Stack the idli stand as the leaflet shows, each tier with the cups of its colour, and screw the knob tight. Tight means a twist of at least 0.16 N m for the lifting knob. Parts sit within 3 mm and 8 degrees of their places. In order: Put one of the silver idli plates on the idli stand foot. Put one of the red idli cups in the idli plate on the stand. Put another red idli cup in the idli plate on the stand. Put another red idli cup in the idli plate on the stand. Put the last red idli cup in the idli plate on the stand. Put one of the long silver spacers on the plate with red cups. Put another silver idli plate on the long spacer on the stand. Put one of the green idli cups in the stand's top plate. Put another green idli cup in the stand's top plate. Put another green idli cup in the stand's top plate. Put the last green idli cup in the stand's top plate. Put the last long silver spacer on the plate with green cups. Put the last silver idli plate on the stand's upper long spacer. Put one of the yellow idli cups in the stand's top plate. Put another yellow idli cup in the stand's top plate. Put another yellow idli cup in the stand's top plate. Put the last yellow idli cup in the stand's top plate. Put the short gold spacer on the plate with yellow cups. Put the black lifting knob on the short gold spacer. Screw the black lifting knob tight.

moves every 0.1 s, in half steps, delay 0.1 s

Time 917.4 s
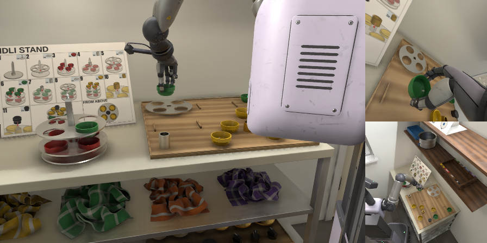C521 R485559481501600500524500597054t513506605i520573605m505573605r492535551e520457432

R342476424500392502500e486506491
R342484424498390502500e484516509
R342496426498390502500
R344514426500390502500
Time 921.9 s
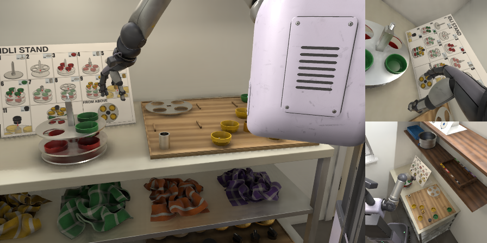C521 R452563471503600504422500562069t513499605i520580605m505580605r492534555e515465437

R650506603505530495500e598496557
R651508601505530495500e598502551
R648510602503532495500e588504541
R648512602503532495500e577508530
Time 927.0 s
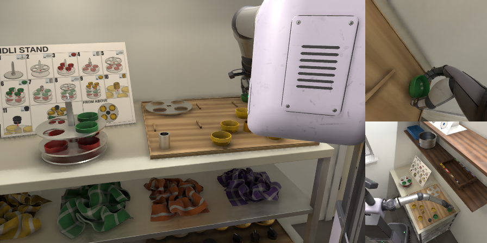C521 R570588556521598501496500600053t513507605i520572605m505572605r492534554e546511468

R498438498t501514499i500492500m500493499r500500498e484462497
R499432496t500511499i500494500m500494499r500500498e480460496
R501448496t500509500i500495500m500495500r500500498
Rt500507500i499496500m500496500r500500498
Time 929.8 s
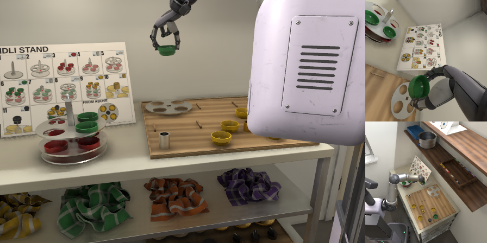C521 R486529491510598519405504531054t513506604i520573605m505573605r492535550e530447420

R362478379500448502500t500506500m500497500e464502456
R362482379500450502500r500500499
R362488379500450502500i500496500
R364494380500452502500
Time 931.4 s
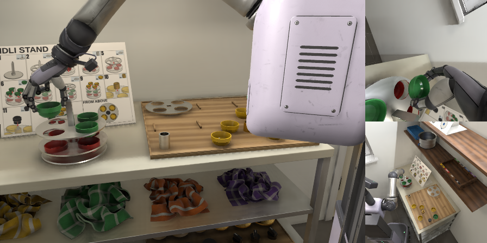C521 R417561431490598518413500451054t513506604i520573605m506573605r492535550e496472415

R502520500500500500500
hold
Rt501505500m500498500
R502498498
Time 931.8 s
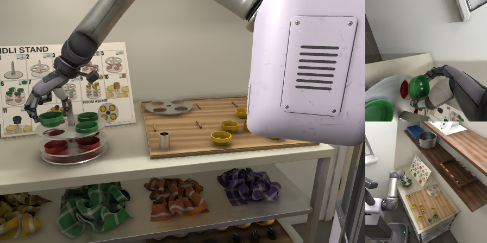C521 R417565431490598518413500451054t513506604i520573605m506573605r492535550e495475418

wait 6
R502498498
hold
hold
R502498498
hold
hold
R500518498500500502500
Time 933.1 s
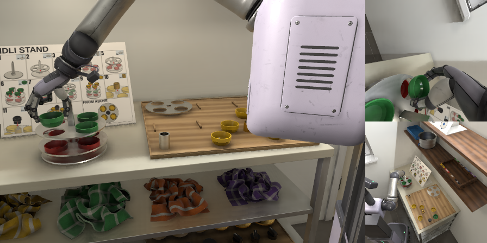C521 R417566432490598518413500451055t513506604i520573605m506573606r492535550e495475418

R500536498
R500550498
R500546498
R500530498
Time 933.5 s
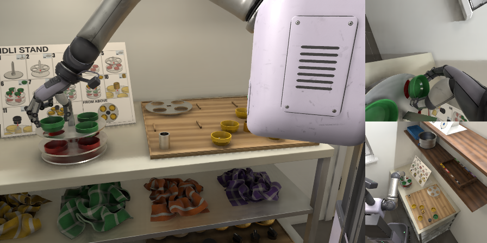C521 R417570432490598518413499451055t513506604i520573605m506573606r492535550e494478421

R503516496
hold
hold
hold
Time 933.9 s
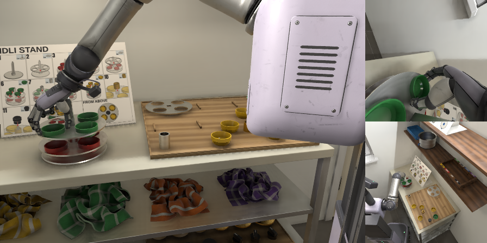C521 R417574432489598518413499451055t513506604i520573605m506573606r492535550e494481423

R500496498t499504500i500498500
Rt500501500i500499500m500499500
R500494498t500499500i500501500m500501500
R500488498t500498500i500502500m500502500
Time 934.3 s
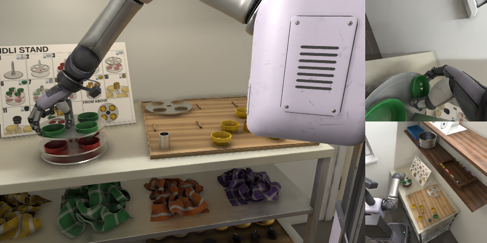C521 R417574432489598518413499451056t513505604i520573605m506573606r492535550e494481423

R502460498t500497500i500504500m500504500
R504426499500502500500t500496500i500505500m500505500e515452468
R519390506500514500500t500495500i500505500m500505500r500499502e532422454
R542374515498530500500r500499504e550402445
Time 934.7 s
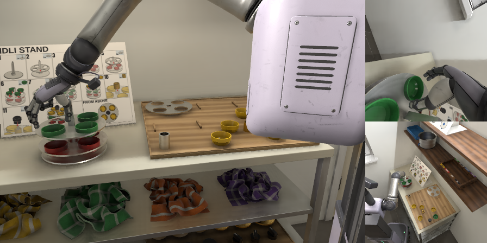C521 R417568432489598518412499452064t513501604i520578605m506578606r492535551e495478421

R581388533498562500500e572390450
R618414551496590501500r500500503e587394455
R646446565496610501500e594406469
R659466572496620501500
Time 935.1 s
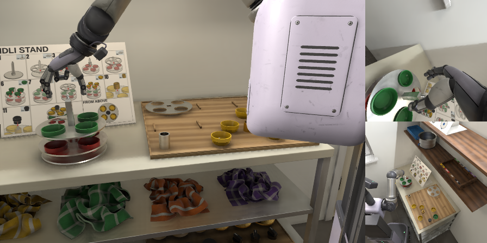C521 R430551438495598519401498484069t513498604i520580605m506580606r492534555e504461413

R664480573496622501500
R666490574496622501500
R666498574496620501500
R666502576498620502500
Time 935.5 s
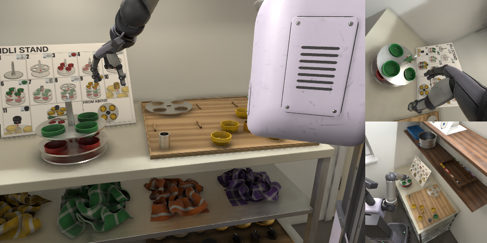C521 R456547450505599515413497549069t513498604i520580605m506580606r492534555e520450413

R664506573498618502500e526484481
R664508575498618502500e520490494
R666512576497616504500
R666514576499616504500
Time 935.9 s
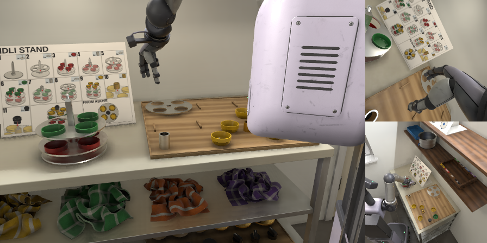C521 R482548462511599507461497592069t513498604i520580605m506580606r492534555e526446410

R664516575499614504500
R664518575501612504500
R664522575502610502500e506516558
R664526573502608502500e506522569
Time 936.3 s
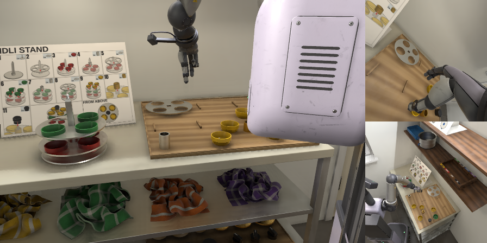C521 R508550474509600500522498597069t513498604i520580605m506580606r492534555e529446415

R663528573504608503500e510528580
R663532573504606503500e518534590
R664536575505604503500e527542598
R664540573505602503500e538550602
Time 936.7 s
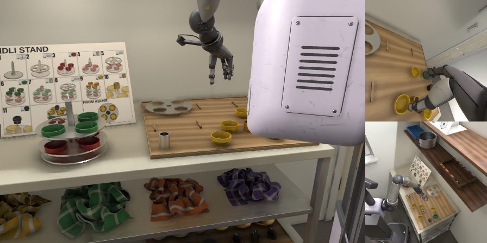C521 R534555486505600496573499568069t513498604i520580605m506580606r492534555e531450427

R663546573505600503500e547560606
R659552570506596501500
R653564569506592501500
R644576563506586499500
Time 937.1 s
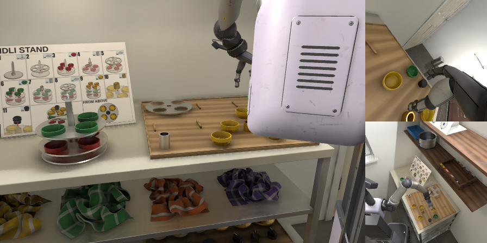C521 R560562498500600497598500519069t513498604i520580605m506580606r492534555e539459444

R618588551506570499500
R588592537504550499500
R553568521504530499500
R525538507
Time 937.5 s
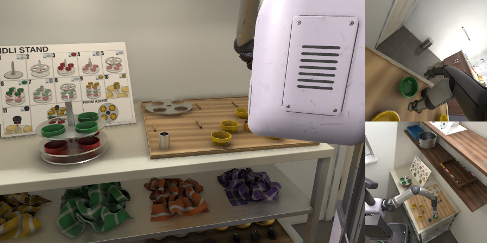C521 R578577506499600499598500481069t513498604i520580605m506580606r492534555e549475458

hold
hold
hold
hold
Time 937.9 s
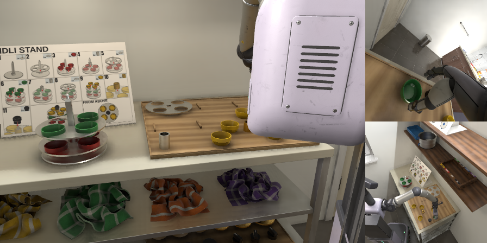C521 R580580507500600500597500477069t513498604i520580605m506580606r492534555e551479461

hold
hold
hold
R496498499
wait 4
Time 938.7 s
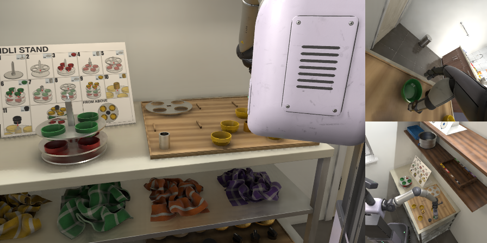C521 R580580507500600500597500477069t513498604i520580605m506580606r492534555e551480461

R500516498
R500534500
R500546500
R498546500
R498532498
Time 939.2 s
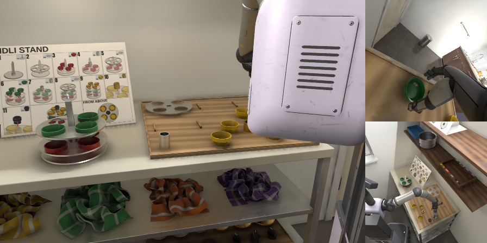C521 R580584507500600500597500477069t513498604i520580605m506580606r492534555e551483463

R498518498
hold
hold
hold
